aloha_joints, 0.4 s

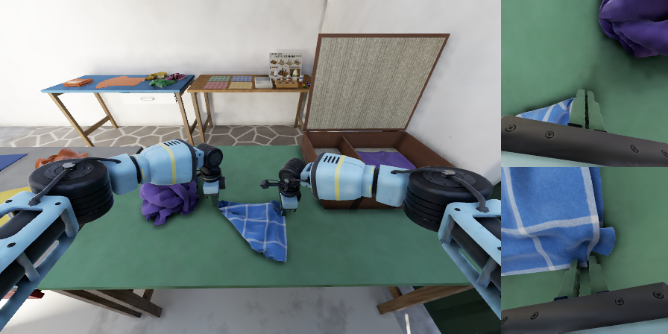R joints 101 22 -106 75 -94 69 -35, 549 -130 813, 0 1 -100, 100 1 0, 15. L joints 103 17 -104 60 99 -80 -42, 562 135 843, -18 0 -98, 98 10 -18, 2. Torso joints 455. Base. Head 0 41. Camera 168 0 1378, 75 0 -66, 0 -100 0
[1.798, 0.288, -1.824, 1.052, 1.736, -1.389, -0.729, 0.02, 1.764, 0.388, -1.844, 1.316, -1.636, 1.198, -0.616, 0.14, 0.455, 0.000, 0.000, 0.000, -0.001, 0.722]

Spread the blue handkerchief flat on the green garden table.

[1.800, 0.288, -1.823, 1.051, 1.737, -1.391, -0.730, 0.04, 1.762, 0.407, -1.850, 1.363, -1.644, 1.196, -0.588, 0.01, 0.455, 0.000, 0.000, 0.000, -0.001, 0.724]
